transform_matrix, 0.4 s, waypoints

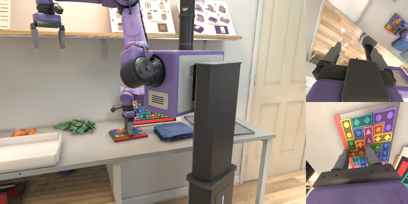R 473 -11 52, 0 0 -100, 94 -33 0, 51. L 443 408 539, 0 0 -100, 0 -100 0, 94. Base. Camera -539 753 526, 70 -67 -23, -69 -72 0
right matrix: 0.333 0.943 0.000 0.473 0.943 -0.333 -0.001 -0.011 -0.001 0.001 -1.000 0.052; gripper: 0.051
left matrix: 1.000 0.000 0.000 0.443 0.000 -1.000 0.000 0.408 0.000 0.000 -1.000 0.539; gripper: 0.094
base: 0.000 0.000 0.000

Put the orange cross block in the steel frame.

right matrix: 0.333 0.943 0.002 0.474 0.943 -0.333 0.000 -0.012 0.000 0.002 -1.000 0.041; gripper: 0.045
left matrix: 1.000 -0.001 0.000 0.442 -0.001 -1.000 0.000 0.408 0.000 0.000 -1.000 0.539
